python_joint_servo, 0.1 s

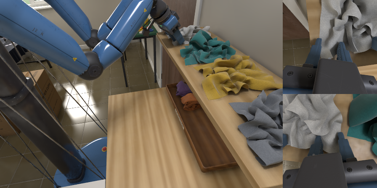R joints -29 28 99 -9 -92 11, 623 53 400, 57 15 -81, 26 -97 0, 37. L joints 0 20 114 9 -98 -11, 619 185 401, 56 -15 -81, -26 -97 0, 37. Torso joints 837. Base. Camera 387 -596 668, 6 76 -65, 99 -14 -8
right.servo_j([-0.514, 0.488, 1.733, -0.150, -1.611, 0.199])
right.gripper.move(0.037)
left.servo_j([0.007, 0.340, 1.985, 0.156, -1.716, -0.197])
left.gripper.move(0.037)
torso.move(0.837)
base.move(0.000, 0.000, 0.000)

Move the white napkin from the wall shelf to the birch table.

right.servo_j([-0.511, 0.482, 1.721, -0.148, -1.593, 0.199])
left.servo_j([0.007, 0.332, 1.974, 0.156, -1.698, -0.200])
